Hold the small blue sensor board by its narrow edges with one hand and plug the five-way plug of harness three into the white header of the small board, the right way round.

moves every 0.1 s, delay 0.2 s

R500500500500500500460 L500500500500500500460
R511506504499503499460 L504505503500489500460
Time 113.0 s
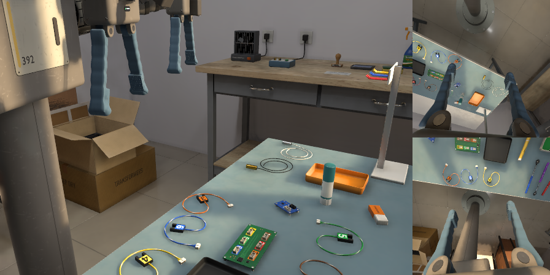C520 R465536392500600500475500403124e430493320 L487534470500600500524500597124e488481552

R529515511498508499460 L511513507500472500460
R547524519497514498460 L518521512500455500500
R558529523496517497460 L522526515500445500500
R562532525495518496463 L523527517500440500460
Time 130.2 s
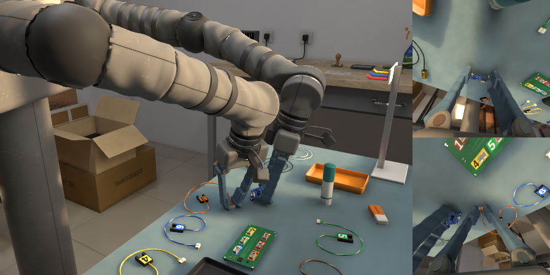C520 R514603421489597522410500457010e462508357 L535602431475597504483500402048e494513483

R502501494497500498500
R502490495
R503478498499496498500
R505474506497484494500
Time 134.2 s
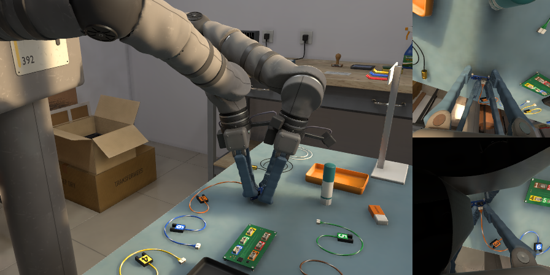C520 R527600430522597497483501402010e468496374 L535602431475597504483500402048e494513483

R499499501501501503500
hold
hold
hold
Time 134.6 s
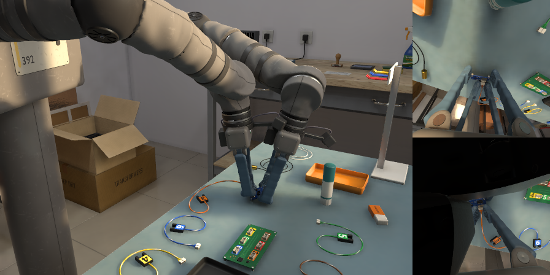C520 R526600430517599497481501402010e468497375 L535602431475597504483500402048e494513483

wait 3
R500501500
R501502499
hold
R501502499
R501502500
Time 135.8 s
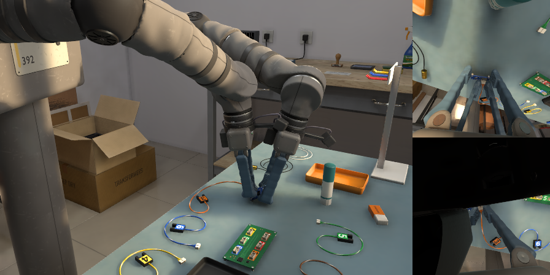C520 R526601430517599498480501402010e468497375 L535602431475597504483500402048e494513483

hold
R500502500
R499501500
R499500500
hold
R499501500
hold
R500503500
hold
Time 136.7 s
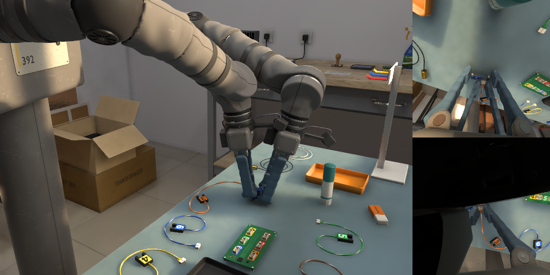C520 R526601430517599498481501402010e468497375 L535602431475597504483500402048e494513483

R501504500
hold
R501505500
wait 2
R499501500
R498499500
R498498500
hold
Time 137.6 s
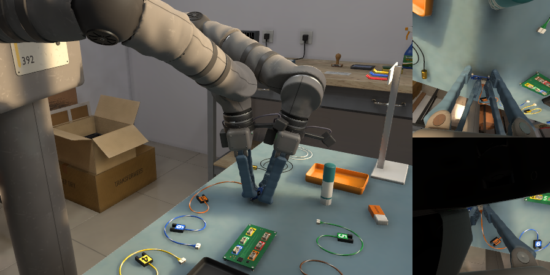C520 R526601430517599498481501402010e468497375 L535602431475597504483500402048e494513483

hold
hold
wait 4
R500501501
hold
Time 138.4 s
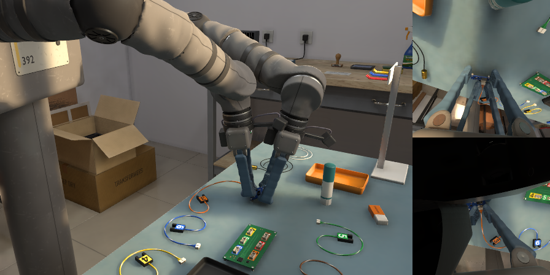C520 R526600430517599498481501402010e468497374 L535602431475597504483500402048e494513483

R501502500
hold
R501502500
hold
R500502500
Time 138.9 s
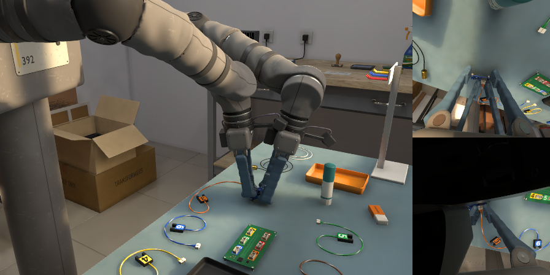C520 R526601430517599498481501402010e468497375 L535602431475597504483500402048e494513483

hold
R500502500
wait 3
R501502500500500499500
R502502500
R503502500500500498500
R503502499
R504502499
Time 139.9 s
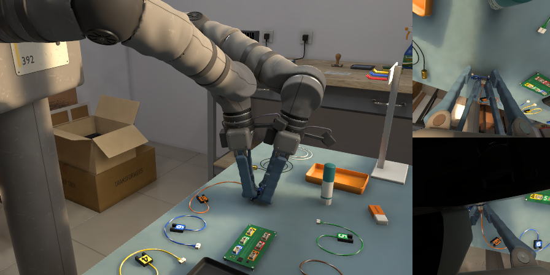C520 R526601430517598498480501402010e468497375 L535602431475597504483500402048e494513483

hold
hold
R503502499499500499500
hold
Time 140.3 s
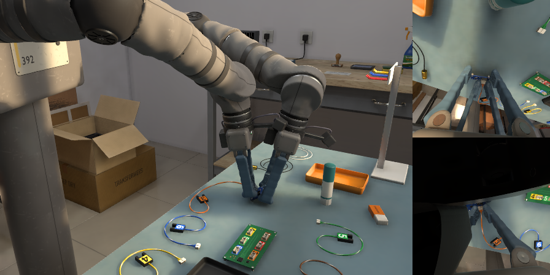C520 R526601430518598498480501402010e468497375 L535602431475597504483500402048e494513483

hold
R501502499500500500500
R500502500500500501500
R499502500
R498503500500500501500
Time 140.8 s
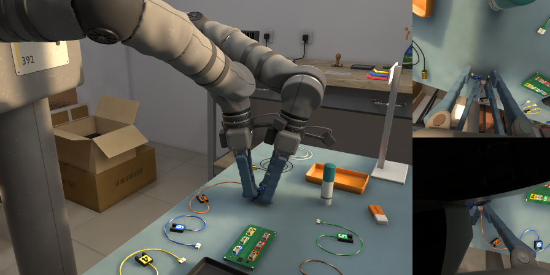C520 R526601430518598497481501402010e468497375 L535602431475597504483500402048e494513483

R497503500
hold
R498503500
hold
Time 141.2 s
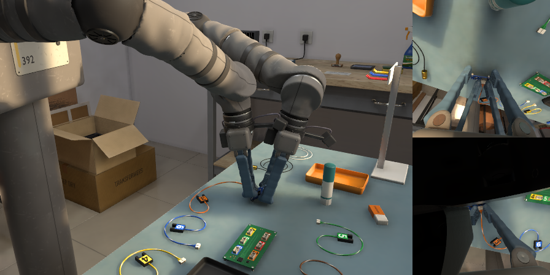C520 R526601430518598497481501402010e468497375 L535602431475597504483500402048e494513483

R499503501
R499504500
hold
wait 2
R500503500
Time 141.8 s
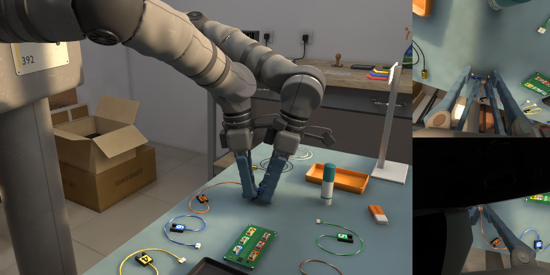C520 R526601430517598497481501402010e468498375 L535602431475597504482500402048e494513483

hold
R501503500
hold
hold
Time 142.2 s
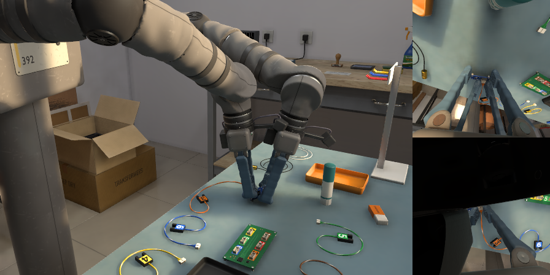C520 R526601430517598497481501402010e468498375 L535602431475597504482500402048e494513483

hold
R500502500501500500510
R500502500501500500505
hold
hold
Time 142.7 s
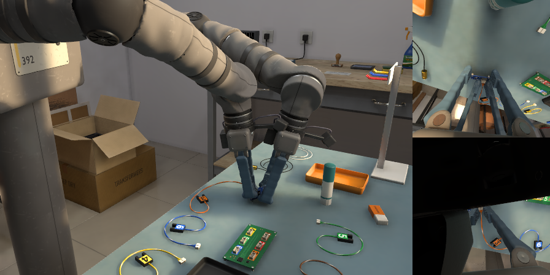C520 R526601430517598497481501402010e468498375 L535602431475597504482500402048e494513483

hold
hold
R500500500
R499496500499500498500
R497493500499500496500
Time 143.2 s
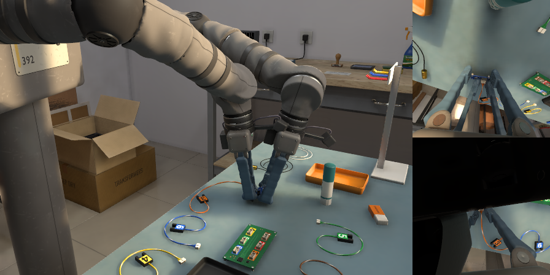C520 R526602430517599498480502402015e468498375 L535602431475597504483500402048e494513483

R497493500499500496500
hold
hold
hold
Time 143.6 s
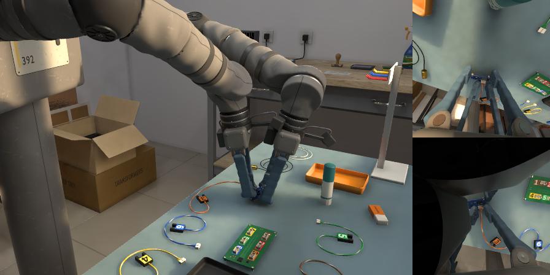C520 R526600430520598497481501402015e468496374 L535602431475597504483500402048e494513483

R500500501500500500485
hold
hold
hold
R500501500
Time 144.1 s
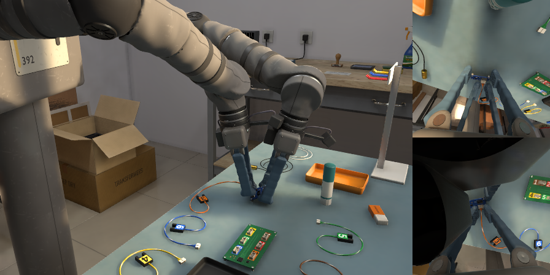C520 R526600430521598497480501402004e468496374 L535602431475597504483500402048e494513483

R501503500
R502505499
R502507499
R502508500
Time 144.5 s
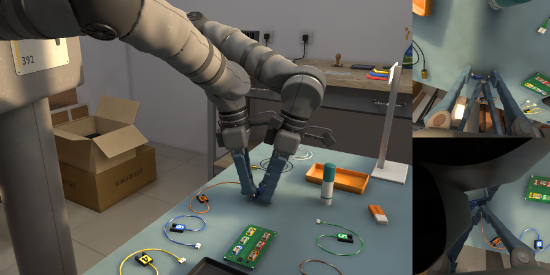C520 R526600430521598497480501402000e468496374 L535602431475597504483500402048e494513483

R503510499
R503510499
R503511499
R502511499
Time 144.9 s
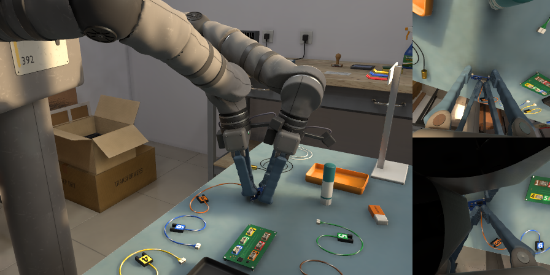C520 R526601430521598497480501402000e468497374 L535602431475597504483500402048e494513483

hold
hold
hold
hold
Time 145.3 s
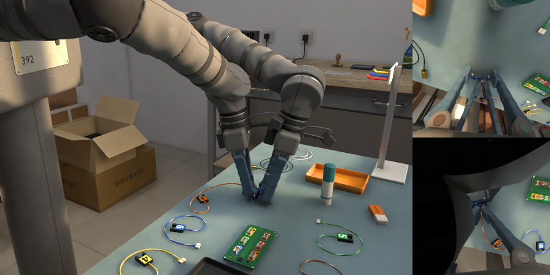C520 R526601431522598497480501402000e468497375 L535602431475597504483500401048e494513483

R501510498
R501508498
R500505498
R500504498
hold
R500504498500500501515
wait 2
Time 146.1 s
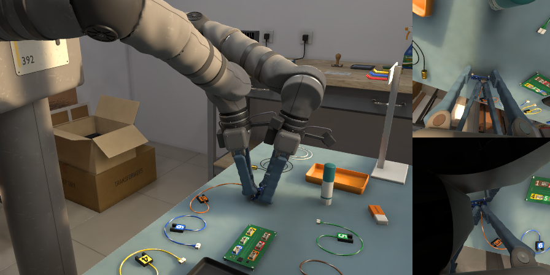C520 R526601430522598497481501402000e468496375 L535602431475597504483500402048e494513483

hold
hold
hold
hold
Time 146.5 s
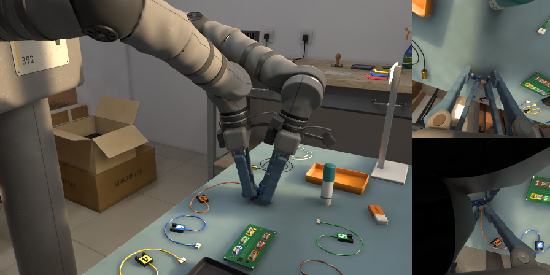C520 R526601430521598497481501402015e468497375 L535602431475597504483500402048e494513483

hold
hold
hold
hold
R500500500500500500485
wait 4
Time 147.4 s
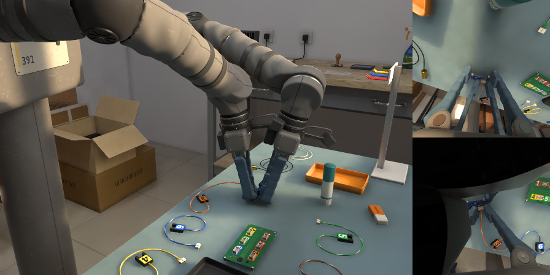C520 R526602430521598497481501402015e468497375 L535602431475597504483500402048e494513483

hold
R500499500
R499499500
R499498500
hold
R499497501
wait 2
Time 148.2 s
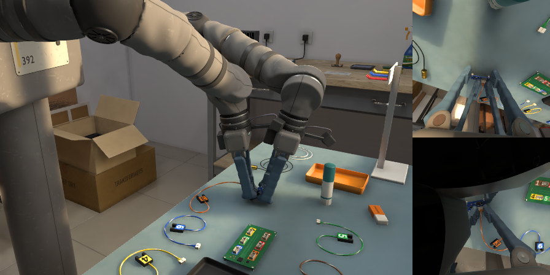C520 R526601430521598497481501402011e468497374 L535601431475597504483500402048e494513483

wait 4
R500499501
R500500500499500500500 L501502500500500500512
hold
hold
hold
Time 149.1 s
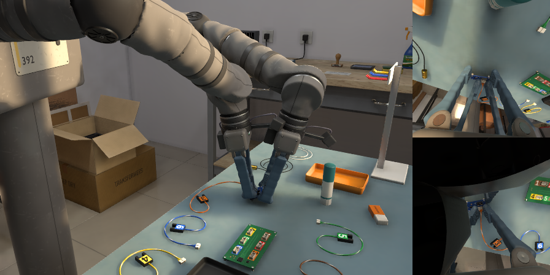C520 R526601430520598496480500402011e468497375 L535601431474597504482499402048e494513483

hold
hold
L502497501
L509485505501501499500
L517472511501501498500
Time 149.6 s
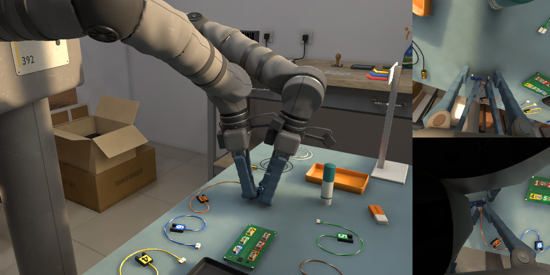C520 R526601430521598496481500402011e468497375 L535602431474597504482500402060e494513483

L517464527501501498500
L511464544501500498500
R500500501 L499470556500500497500
R500500501500502501500 L488476560499500495500
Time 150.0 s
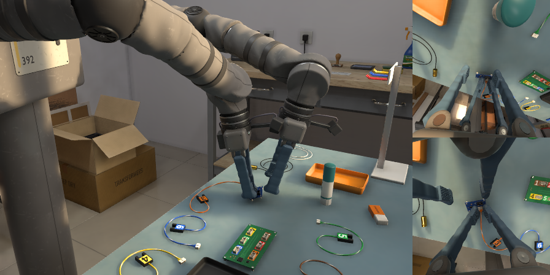C520 R526601430521598496480500402011e468497375 L540594435476597505481501402060e495508485

R501500501501512505500 L478482561498500493500
R501500502502524509500 L474486560498500492500
R502500502505536513500 L472489558497500493500
R503499503508543515500 L473490554498500493500
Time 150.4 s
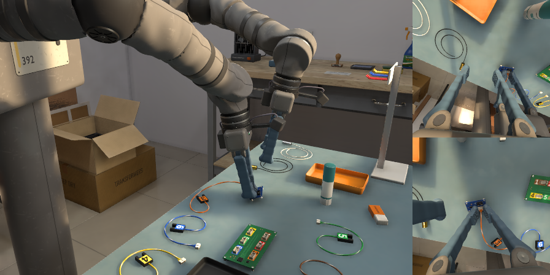C520 R526601430519598496476500403011e468497376 L537585455483598505481502402060e500495515

R503500501511548515500 L477492548498500494500
R503500502513548513500 L481493538499500495500
R503501500513544510500 L488496524
R503501500513537508500 L494498511
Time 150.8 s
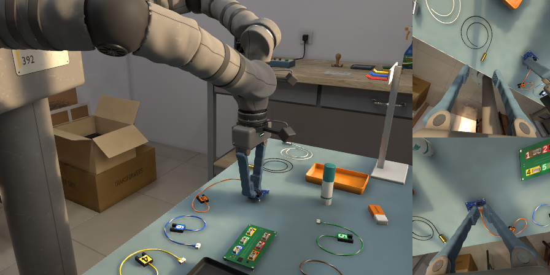C520 R527601431500600500433500426011e469503381 L528581475493600501482500402060e494489543

R502502499509524505500
R501502499506511502500
R500502500
R500502500501500500500
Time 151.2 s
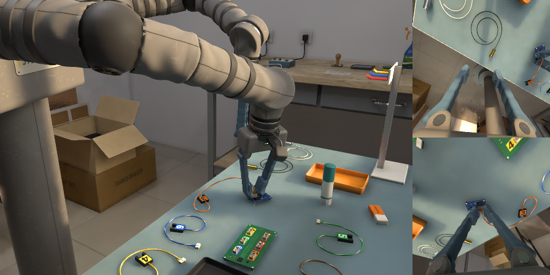C520 R528601431493598517407499464011e468509376 L525580481495600501482500402060e491488550

hold
hold
R500502500500499500510
R500502500500499500505
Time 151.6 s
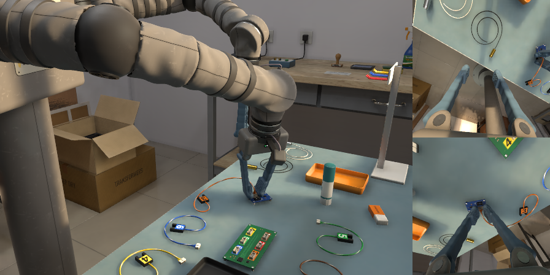C520 R528601431493598519406500467011e468509375 L525580481495600501482500402060e491487550

hold
hold
R500501500
R500499500
R500496498499500500500
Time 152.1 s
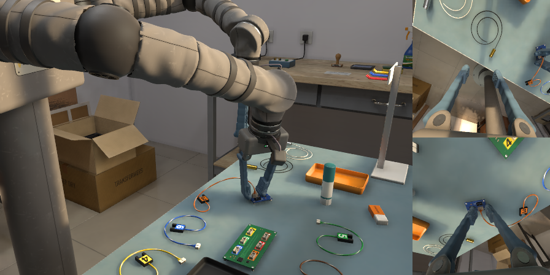C520 R528602431493598519406500467016e468509375 L525580481495600501482500402060e491487550

R503495491496500499500
R507493481493500497510
R510487472489500496500
R512478467488500496500
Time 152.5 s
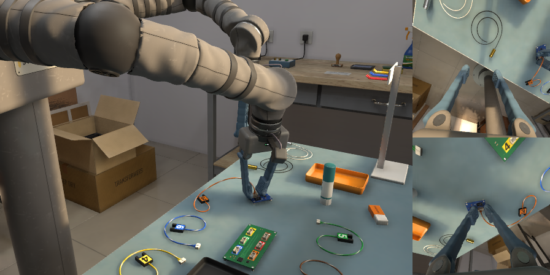C520 R529601429493598517406499467016e468508375 L525580481495600501482500402060e491487550

R509467474490500497500
R506459484494500498500
R503459493
R501465497498500500500
